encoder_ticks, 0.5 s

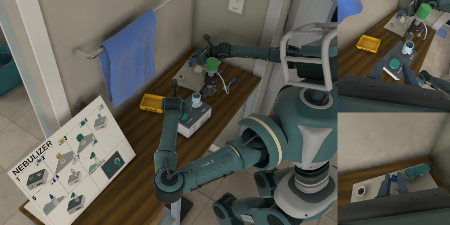R joints 73 19 -81 59 -132 37 35, 736 -80 57, 75 26 -61, 33 -94 0, 18. L joints 91 86 -88 129 -84 48 -5, 424 241 173, 49 -52 -71, -73 -68 0, 48. Torso joints 328. Base. Camera -343 854 1196, 55 -40 -74, -58 -81 1
2878,2260,1126,2715,541,2468,2442,18,3087,3031,1049,3516,1095,2590,1985,48,328,0,0,2048

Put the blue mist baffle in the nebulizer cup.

2876,2241,1125,2678,553,2453,2421,7,3087,3031,1049,3516,1095,2590,1985,48,328,0,0,2048
